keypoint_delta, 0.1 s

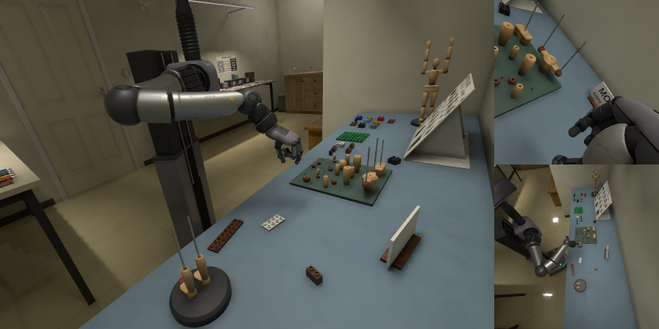R 91 272 613, 4 99 12, 89 2 -45, 15, tips 12 20 104, 13 59 106, 5 37 62, -9 34 56. Base. Camera 1143, -5 40 91, 99 12 0

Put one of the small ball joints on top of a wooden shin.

R532520555504501494496501498t500500500i500500500m500500499r500500500 B500500500
